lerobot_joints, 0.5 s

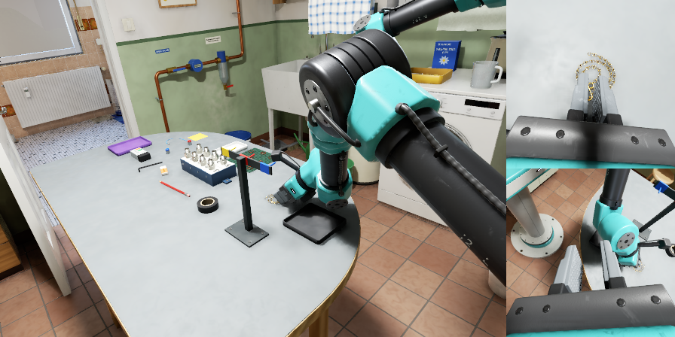R joints 3 36 75 32 96 37, 601 -229 272, -37 77 -52, 73 59 35, 26. L joints -21 63 98 -113 45 -46, 756 -47 23, 70 20 -68, 28 -96 0, 10. Camera 176 488 512, 71 -54 -45, -64 -77 -9
{"right_j1.pos": 2.8, "right_j2.pos": 36.0, "right_j3.pos": 74.8, "right_j4.pos": 31.8, "right_j5.pos": 96.1, "right_j6.pos": 37.4, "right_grip.pos": 28, "left_j1.pos": -21.2, "left_j2.pos": 62.8, "left_j3.pos": 97.5, "left_j4.pos": -113.1, "left_j5.pos": 44.9, "left_j6.pos": -46.0, "left_grip.pos": 11}

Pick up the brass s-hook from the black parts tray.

{"right_j1.pos": 2.8, "right_j2.pos": 36.0, "right_j3.pos": 74.8, "right_j4.pos": 31.8, "right_j5.pos": 96.1, "right_j6.pos": 37.4, "right_grip.pos": 28, "left_j1.pos": -22.5, "left_j2.pos": 59.6, "left_j3.pos": 98.6, "left_j4.pos": -109.5, "left_j5.pos": 44.6, "left_j6.pos": -49.1, "left_grip.pos": 9}
